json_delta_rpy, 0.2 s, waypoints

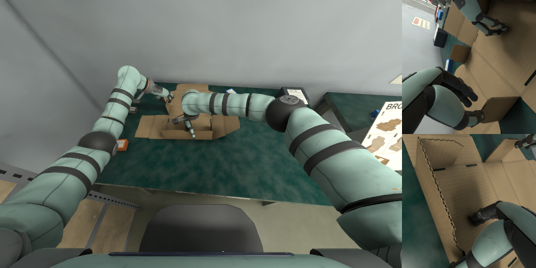R 504 51 814, -36 -15 -92, 85 36 -40, 81, tips 13 -8 103, 18 88 105, 4 87 106. L 660 179 869, 38 1 -93, -2 100 0, 16, tips 13 -25 104, 18 -53 106, 3 -53 105. Base. Head 0 49. Camera 131 -1 1347, 56 0 -83, 0 -100 0

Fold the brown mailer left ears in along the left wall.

{"right": {"position": {"x": 3.7, "y": -2.3, "z": -11.8}, "rotation": {"roll": -0.5, "pitch": 1.5, "yaw": 0.0}, "thumb": {"thumb_x": -3.0, "thumb_y": 3.0, "thumb_z": -1.0}, "index": {"index_x": 0.0, "index_y": 0.7, "index_z": -0.9}, "middle": {"middle_x": -1.0, "middle_y": 23.0, "middle_z": -7.0}}, "left": {"position": {"x": 3.0, "y": -1.9, "z": -19.2}, "rotation": {"roll": -0.1, "pitch": 0.2, "yaw": 0.0}, "grip": 0.10, "thumb": {"thumb_x": 0.0, "thumb_y": -2.6, "thumb_z": 0.0}, "index": {"index_x": 0.0, "index_y": 6.0, "index_z": 0.0}, "middle": {"middle_x": 0.0, "middle_y": 5.0, "middle_z": 0.0}}, "base": {"forward": 0.1, "left": 0.0, "turn_left": 0.0}}
